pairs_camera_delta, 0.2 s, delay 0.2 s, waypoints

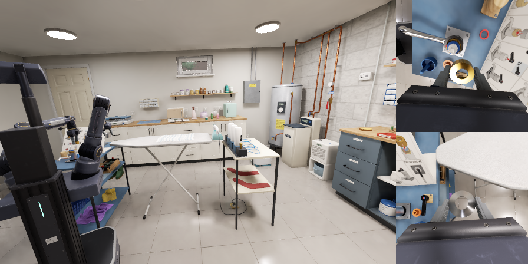R -843 15 1444, -1 72 70, 99 -7 9, 57. L -1156 98 1454, 5 97 24, -26 -22 94, 51. Base. Camera 543, -5 -97 -23

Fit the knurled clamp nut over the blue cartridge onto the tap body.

R: position x=-1 y=+0 z=+0 rotation rx=+0.0 ry=+0.0 rz=-0.3 grip=-5 | L: position x=-26 y=-4 z=-32 rotation rx=-1.7 ry=-27.4 rz=-6.8 grip=-6 | base forward=+0 left=+0 turn_left=+0.0
